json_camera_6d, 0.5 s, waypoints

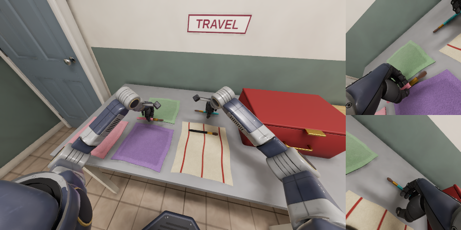R 209 -9 686, 1 69 72, 20 -71 68, 32, tips 15 23 124, 21 70 125, 4 71 125, -13 71 121, -28 72 109. L -129 16 653, 0 74 68, -21 66 -72, 9, tips 15 -33 125, 21 -58 126, 4 -58 125, -12 -55 122, -28 -55 109. Base. Head 12 43. Camera 1336, 0 -73 -68
{"right": {"position": [0.209, -0.009, 0.686], "rotation": [-0.980, -0.136, 0.147, 0.200, -0.710, 0.675], "gripper": 0.032, "thumb": [0.015, 0.023, 0.124], "index": [0.021, 0.070, 0.125], "middle": [0.004, 0.071, 0.125], "ring": [-0.013, 0.071, 0.121], "little": [-0.028, 0.072, 0.109]}, "left": {"position": [-0.129, 0.016, 0.653], "rotation": [0.979, 0.140, -0.151, -0.205, 0.663, -0.720], "gripper": 0.009, "thumb": [0.015, -0.033, 0.125], "index": [0.021, -0.058, 0.126], "middle": [0.004, -0.058, 0.125], "ring": [-0.012, -0.055, 0.122], "little": [-0.028, -0.055, 0.109]}, "base": [0.000, 0.000, 0.000], "head": [0.202, 0.744]}

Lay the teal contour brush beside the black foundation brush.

{"right": {"position": [0.236, -0.043, 0.762], "rotation": [-0.975, -0.150, 0.163, 0.220, -0.731, 0.646], "gripper": 0.032, "thumb": [0.015, 0.023, 0.124], "index": [0.021, 0.070, 0.125], "middle": [0.004, 0.071, 0.125], "ring": [-0.013, 0.071, 0.121], "little": [-0.028, 0.073, 0.109]}, "left": {"position": [-0.129, 0.016, 0.653], "rotation": [0.979, 0.139, -0.151, -0.206, 0.663, -0.720], "gripper": 0.000, "thumb": [0.014, -0.050, 0.119], "index": [0.020, -0.046, 0.121], "middle": [0.004, -0.054, 0.124], "ring": [-0.013, -0.052, 0.121], "little": [-0.028, -0.055, 0.109]}, "base": [0.000, 0.000, 0.000], "head": [0.202, 0.744]}
